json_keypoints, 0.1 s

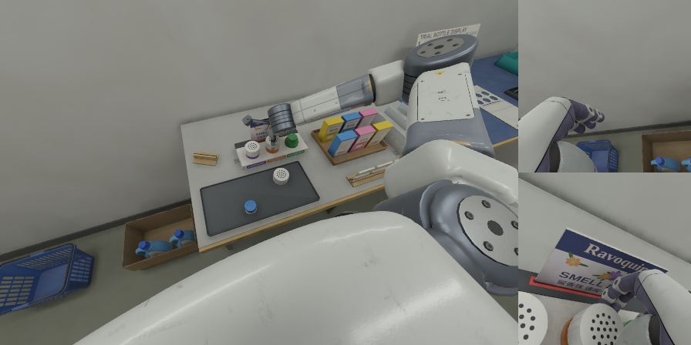R 533 -301 78, 0 0 -100, 86 -52 0, 53, tips 15 11 124, 24 79 125, 6 79 125, -10 42 56, -22 41 51. L 419 306 451, 0 0 -100, -93 -36 0, 96, tips 15 12 123, 21 -106 124, 4 -106 125, -13 -107 122, -28 -104 102. Base. Head -26 57. Camera 112 -30 600, 49 -24 -84, -44 -90 0
{"right": {"points": [532.8, -300.8, 198.0, 502.1, -282.3, 77.8, 564.4, -319.9, 78.1], "thumb": [15.0, 11.5, 124.4], "index": [23.7, 79.3, 125.4], "middle": [6.4, 79.4, 124.5], "ring": [-10.0, 42.3, 56.1], "little": [-21.7, 41.4, 50.8]}, "left": {"points": [419.5, 305.5, 571.1, 365.3, 285.0, 451.1, 473.5, 326.8, 451.1], "thumb": [15.0, 12.0, 123.1], "index": [21.1, -105.7, 124.2], "middle": [4.0, -106.2, 125.3], "ring": [-12.6, -106.9, 121.5], "little": [-28.2, -104.4, 102.2]}, "base": [0.0, 0.0, 0.000], "head": [-0.455, 0.995]}

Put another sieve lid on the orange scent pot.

{"right": {"points": [532.8, -301.0, 194.9, 511.1, -282.7, 74.8, 555.3, -319.9, 75.1], "thumb": [16.2, 30.0, 122.3], "index": [22.7, 70.0, 124.4], "middle": [6.3, 71.1, 123.1], "ring": [-10.5, 41.8, 56.7], "little": [-21.4, 41.4, 50.8]}, "left": {"points": [420.4, 305.2, 570.7, 366.1, 284.7, 450.8, 474.2, 326.6, 450.7]}, "base": [-0.1, -0.2, 0.000]}
